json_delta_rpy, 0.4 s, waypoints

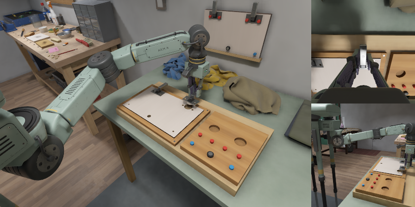R 784 -250 105, 0 1 -100, -27 -96 -1, 17. Base. Camera 147 -447 571, 66 43 -62, 47 -87 -10

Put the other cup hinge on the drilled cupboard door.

{"arm": {"position": {"x": -14.4, "y": 4.1, "z": -13.7}, "rotation": {"roll": 0.0, "pitch": 0.3, "yaw": 0.0}, "grip": 0.08}}
